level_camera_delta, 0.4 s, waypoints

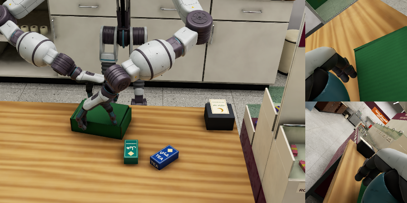R -202 1098 1572, 32 93 -18, 94 -34 -4, 97, tips 26 -3 153, 30 114 154, 6 114 155. L -204 1072 1359, 13 99 -2, 99 -13 3, 108, tips 20 8 152, 30 -120 155, 6 -121 154. Base. Camera 1152, 1 58 82, 100 -2 0

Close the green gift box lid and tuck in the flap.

R500457473498500500492t487509500i500500500m500500500 L498514505501498507484t520475502m500500500 B500500500
